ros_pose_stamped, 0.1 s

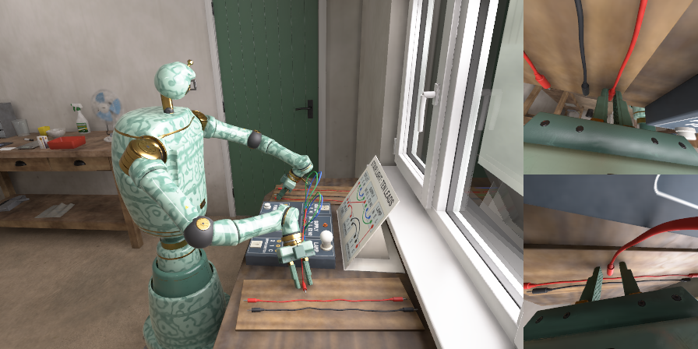R 577 -313 25, 27 -51 -82, 89 46 0, 31. L 434 295 25, -58 2 -81, -4 -100 0, 10. Base. Camera 623 -1115 717, -17 91 -37, 98 16 -7
right_pose: {position: {x: 0.5772, y: -0.3132, z: 0.0246}, orientation: {x: 0.494, y: 0.816, z: -0.154, w: 0.257}}
right_gripper: {position: 0.0309}
left_pose: {position: {x: 0.4341, y: 0.2946, z: 0.0251}, orientation: {x: -0.952, y: 0.020, z: 0.304, w: 0.004}}
left_gripper: {position: 0.0105}
base: {forward: 0.0000, left: 0.0000, turn_left: 0.000}

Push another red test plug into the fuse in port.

right_pose: {position: {x: 0.5776, y: -0.3132, z: 0.0251}, orientation: {x: 0.495, y: 0.816, z: -0.152, w: 0.258}}
right_gripper: {position: 0.0021}
left_gripper: {position: 0.0000}
